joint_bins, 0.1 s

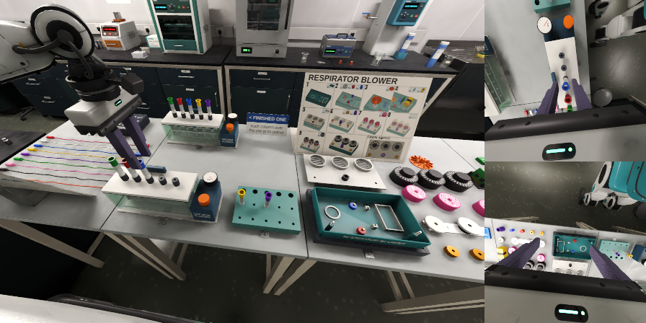R joints 165 69 -128 107 -57 115 -144, 320 -380 367, 0 0 -100, 0 100 0, 128. L joints 108 65 -94 109 -78 100 -44, 415 319 211, 0 0 -100, -100 -2 0, 35. Torso joints 396. Base. Head 9 46. Camera 149 13 516, 69 11 -71, 16 -99 0

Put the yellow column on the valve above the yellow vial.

128 128 128 128 128 128 128 255 130 117 122 130 130 121 140 69 128 128 128 128 128 128
